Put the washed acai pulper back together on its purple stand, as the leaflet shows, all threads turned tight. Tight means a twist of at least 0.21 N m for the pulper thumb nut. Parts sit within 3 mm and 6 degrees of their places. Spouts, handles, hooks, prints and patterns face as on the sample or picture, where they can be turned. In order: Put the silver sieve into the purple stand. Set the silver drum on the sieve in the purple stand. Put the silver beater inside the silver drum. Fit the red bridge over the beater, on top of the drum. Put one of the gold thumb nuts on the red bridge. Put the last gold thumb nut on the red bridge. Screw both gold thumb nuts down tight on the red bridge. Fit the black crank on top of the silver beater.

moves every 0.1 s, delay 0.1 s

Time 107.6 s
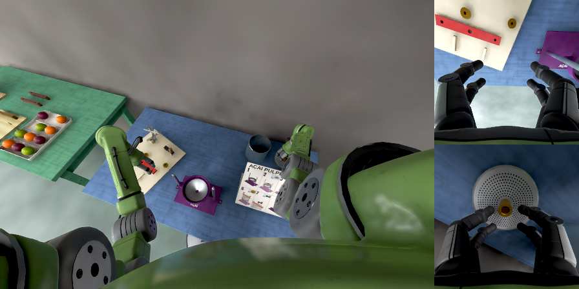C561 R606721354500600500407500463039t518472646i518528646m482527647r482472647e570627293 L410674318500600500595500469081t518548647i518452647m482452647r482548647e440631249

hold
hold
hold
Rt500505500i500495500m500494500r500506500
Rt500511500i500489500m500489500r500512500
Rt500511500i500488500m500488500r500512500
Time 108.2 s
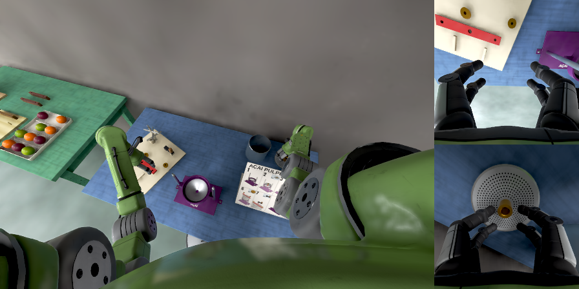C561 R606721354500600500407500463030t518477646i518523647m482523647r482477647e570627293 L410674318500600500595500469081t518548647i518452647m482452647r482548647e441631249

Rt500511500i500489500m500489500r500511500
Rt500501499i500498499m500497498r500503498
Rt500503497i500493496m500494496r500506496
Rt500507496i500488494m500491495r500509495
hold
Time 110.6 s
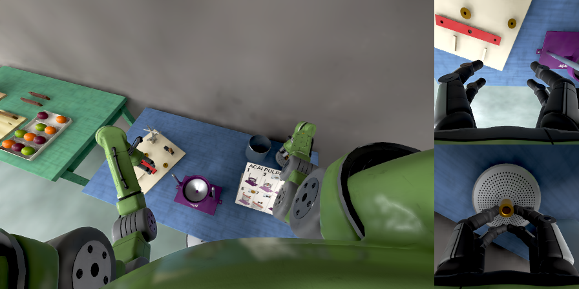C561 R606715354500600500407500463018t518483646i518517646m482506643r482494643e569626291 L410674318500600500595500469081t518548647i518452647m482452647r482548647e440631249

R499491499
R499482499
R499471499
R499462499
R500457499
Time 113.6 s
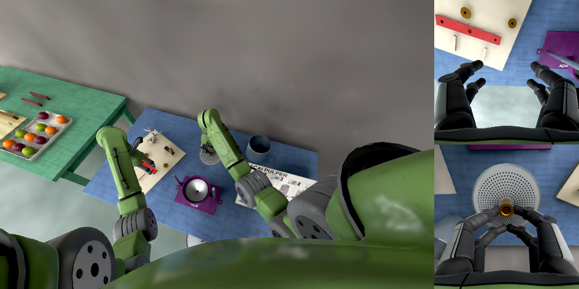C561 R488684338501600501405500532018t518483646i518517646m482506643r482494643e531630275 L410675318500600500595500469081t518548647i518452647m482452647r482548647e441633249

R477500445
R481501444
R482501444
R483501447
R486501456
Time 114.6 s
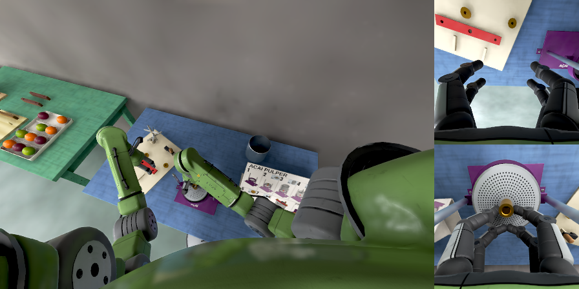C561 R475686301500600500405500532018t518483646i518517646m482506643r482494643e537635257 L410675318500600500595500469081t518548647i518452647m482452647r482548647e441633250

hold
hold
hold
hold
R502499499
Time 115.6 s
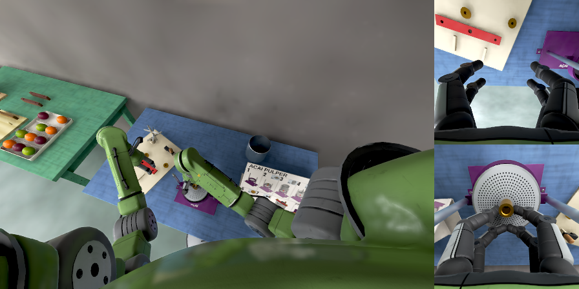C561 R476686301500600500405500532018t518483646i518517646m482506643r482494643e538635257 L410675318500600500595500469081t518548647i518452647m482452647r482548647e441633250

R502504499
R502504499499500501500
R502503499
R501503499
R501505500
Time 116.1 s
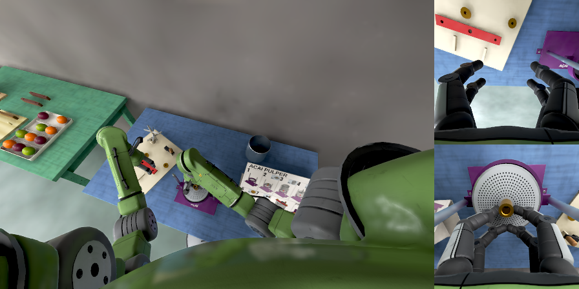C561 R476689301500600498405500532018t518483646i518517646m482506643r482494643e538635257 L410675318500600500595500469081t518548647i518452647m482452647r482548647e441633250

R501505499499499500500
R501504499
R500504499
R501505499
R501505499
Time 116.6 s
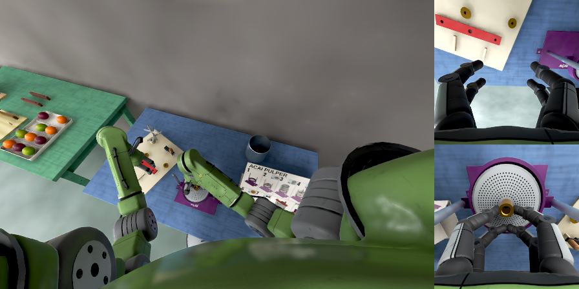C561 R476692301500600498405501531018t518484646i518517646m482506643r482494643e538636257 L410675318500600500595500469081t518548647i518452647m482452647r482548647e441633250

R501504499
R501504499
R502505499
R502505500
R501503499
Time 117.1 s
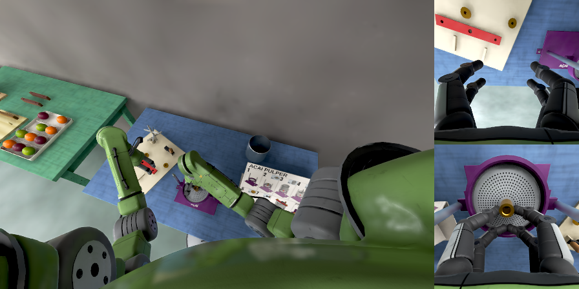C561 R476695301500600497405501531017t518484646i518517646m482506643r482494643e538637257 L410675318500600500595500469081t518548647i518452647m482452647r482548647e441633250

R501501499
R501501499
hold
hold
R501499499
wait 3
R501499499
hold
hold
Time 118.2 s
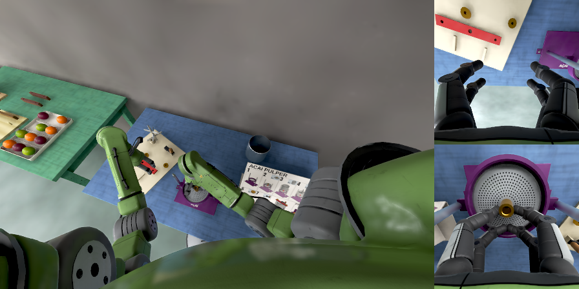C561 R476695301500600497405500531018t518483646i518517646m482506643r482494643e538637257 L410675318500600500595500469081t518548647i518452647m482452647r482548647e441633250

hold
R501501499t500506498i500491497m500498499r500502499
R501502499t500502500i500497500m500499500r500501500
Rt500499500i500501500m500501500r500499500
Rt500499500i500501500m500501500r500499500
Rt500498500i500502500m500502500r500498500
R501500499t500497500i500502500m500503500r500497500
R501495499501501500500t500494500i500506500m500510501r500490501
R501489499t500498500i500502500m500508502r500493502
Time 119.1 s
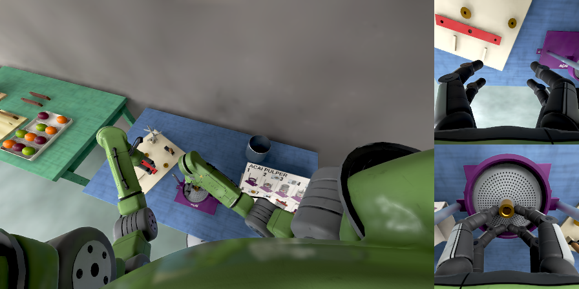C561 R476694301500600498405500531026t518479646i518521647m482511644r482489644e538637257 L410675318500600500595500469081t518548647i518452647m482452647r482548647e441633250

R501487501t500494500i500506500m500513502r500488502
R503489505t500490500i500510500m500516502r500484502
R507493516t500485500i500516500m500519501r500480501
R512497528500501500500t500483500i500518500m500520501r500479501
R518499541500502500500t500482500i500519500m500520501r500480501
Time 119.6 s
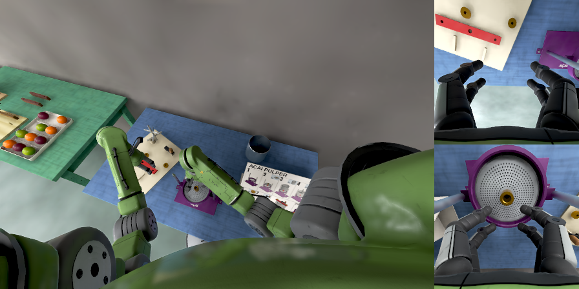C561 R480690311499600498405500533065t518459647i518540647m482537647r482462647e537636259 L410675318500600500595500469081t518548647i518452647m482452647r482548647e441633250

R522499550500503500500t500482500i500519500m500520500r500480500
R524498555501503500500t500483500i500518500m500519500r500481500
R525498556501502499500t500483500i500518500m500519500r500481500
R526498555501502499500t500482500i500518500m500519500r500482500
R528498554502503500500t500485499i500514499m500515499r500485499
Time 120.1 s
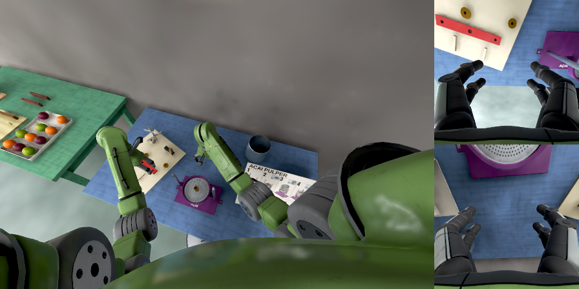C561 R492689338500600498407501537117t518433647i518566647m482565647r482435647e532633273 L410675318500600500595500469081t518548647i518452647m482452647r482548647e441633250

R534499551502503500500t500493499
R540498546t500498500
R547498539501502499500i500501500m500501500r500499500
R553498531501503499500
R557498520501503500500
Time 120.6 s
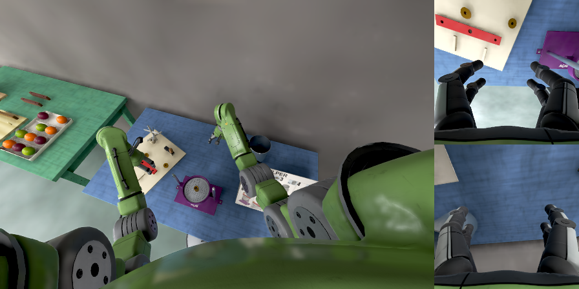C561 R518689362500600499409500541126t518425647i518574646m482574646r482426646e536629287 L410675317500600500595500469081t518548647i518452647m482452647r482548647e441633249

R560499510501503500500
R561499502501503499500
R561498497501503499500
R560498495501502499500
R557499494501502499500e517498495
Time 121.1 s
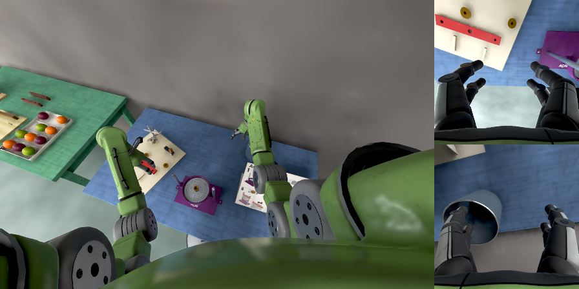C561 R547688363499600500411499545126t518426647i518574646m482574646r482426646e547630286 L410675318500600500595500469081t518548647i518452647m482452647r482548647e441633249

R547499495501502499500e514496498 Le500499501
R536499495500502499500
R521499497
R509499499
R502499499
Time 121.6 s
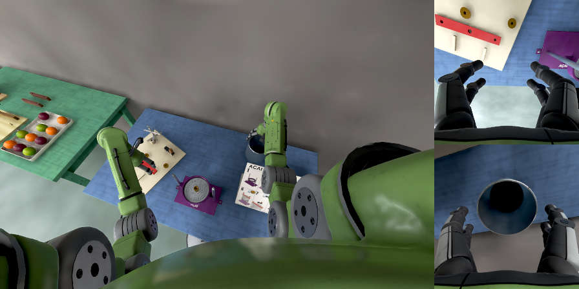C561 R564689362500600500412500548126t518426647i518574646m482574646r482426646e552629285 L410676318500600500595500469081t518548647i518452647m482452647r482548647e441633249

hold
hold
hold
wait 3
R499499499
hold
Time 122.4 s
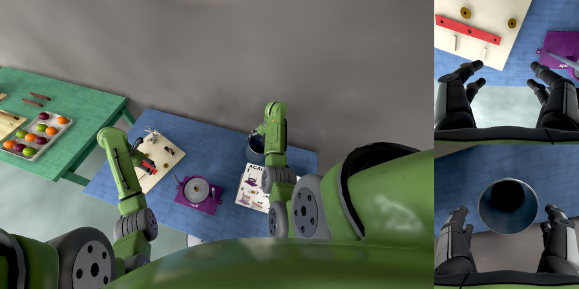C561 R564689361500600500412500548126t518426647i518574646m482574646r482426646e552629285 L410676318500600500595500469081t518548647i518452647m482452647r482548647e441633249

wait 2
R500500499
R500502499
R499504500
R499505500
R499506500
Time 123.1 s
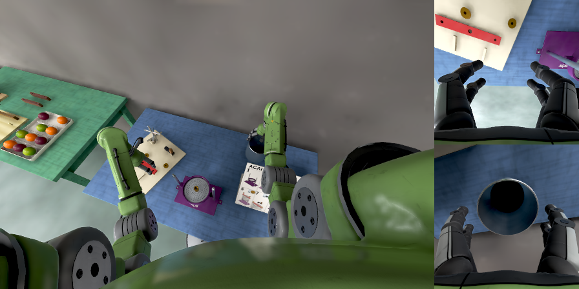C561 R564690362500600500412500548126t518426647i518574646m482574646r482426646e551630285 L410676318500600500595500469081t518548647i518452647m482452647r482548647e441633249

R499508500
R499512499
R500514499
R500511499
R500506499
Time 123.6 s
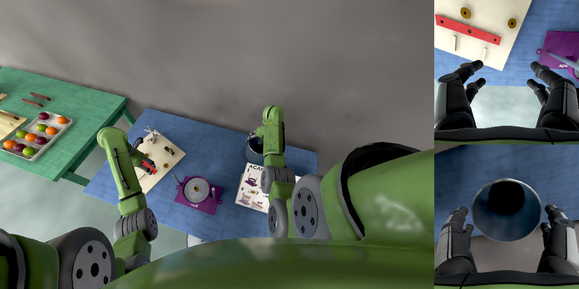C561 R563697362500600500412500548126t518426647i518574646m482574646r482426646e551631285 L410676318500600500595500469081t518548647i518452647m482452647r482548647e441633249

R500502499
hold
hold
Rt500503500i500497500m500497500r500504500
Rt500509500i500491500m500491500r500509500
Rt500512500i500488500m500488500r500512500
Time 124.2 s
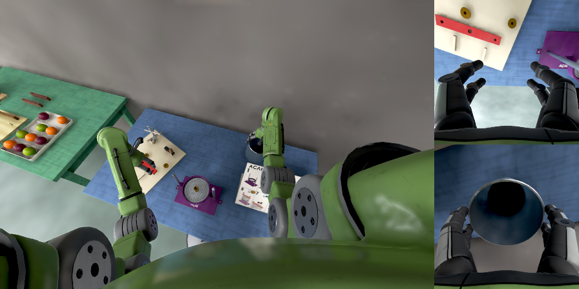C561 R563698362500600500412500548124t518430647i518570647m482570647r482430647e551631285 L410676318500600500595500469081t518548647i518452647m482452647r482548647e441633249

Rt500511500i500489500m500489500r500508500
Rt500503502i500492503m500493503r500508503
R500498499t500512504i500477505m500478505r500523505
Rt500523505i500463505m500463504r500538504
Rt500526504i500460503m500460503r500541503
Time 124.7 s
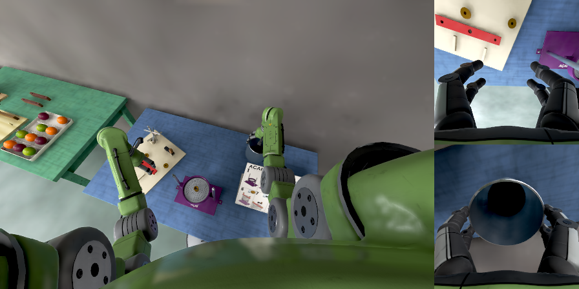C561 R563698362500600500412500548118t519433647i518567647m482566647r482434647e551631285 L410676318500600500595500469081t518548647i518452647m482452647r482548647e441633249

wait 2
R500494499
R500487499
R499478500
R495471500
R483467498501502500500
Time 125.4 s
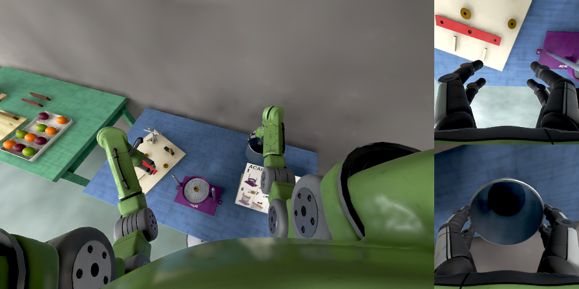C561 R563693361500600500412500548118t519433647i518566647m482566647r482434647e551630284 L410676317500600500595500469081t518548647i518452647m482452647r482548647e440633248

R469470496500504500500
R455474495500505500500
R445477495500507500500
R440477495500507501500
R439477492500507501500
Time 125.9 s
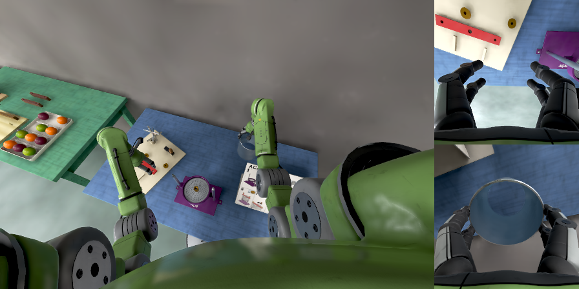C561 R542681360501600500417500556118t519433647i518566647m482566647r482434647e544629283 L410676317500600500595500469081t518548647i518452647m482452647r482548647e441633249

R441477486500507501500
R443477480500508500500
R446477473500508500500
R449477466500507501500
R455477460500507501500
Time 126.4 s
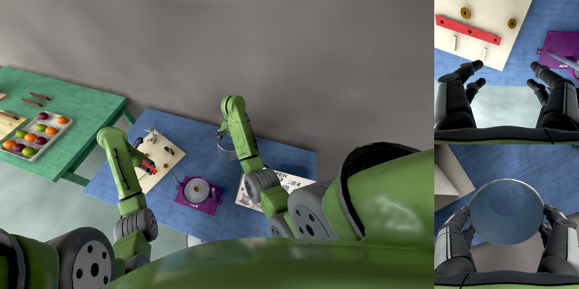C561 R511671350501600500426500567118t519433647i518566647m482566647r482434647e535628277 L410676317500600500595500469081t518548647i518452647m482452647r482548647e441633248

R459477455500507501500
R463478451500507501500
R467479449499507501500
R470481447499507500500
R472484447499507500500
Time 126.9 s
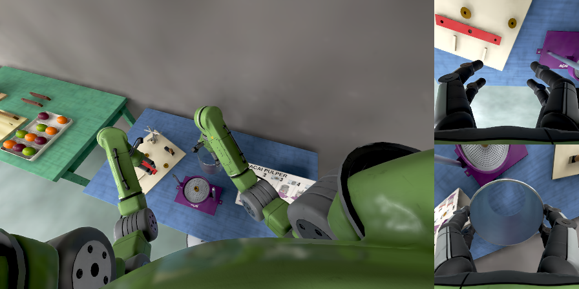C561 R490662325500600501436499577118t519433647i518566647m482566647r482434647e534626265 L410676317500600500595500469081t518548647i518452647m482452647r482548647e441633249

R473489447499507500500
R474493449499507500500
R478496457499506501500
R484496468499504501500
R491496482
